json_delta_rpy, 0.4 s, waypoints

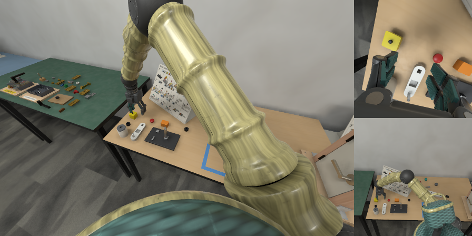R 833 48 111, 0 0 -100, -52 -85 0, 73. Base. Head -16 45. Camera 129 -22 698, 68 -19 -71, -27 -96 0

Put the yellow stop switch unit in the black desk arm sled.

{"arm": {"position": {"x": 66.9, "y": 44.3, "z": -39.8}, "rotation": {"roll": 0.4, "pitch": -0.6, "yaw": -8.5}, "grip": 0.61}, "base": {"forward": 0.4, "left": 0.0, "turn_left": 0.0}, "head": {"pan": 0.1, "tilt": 0.0}}
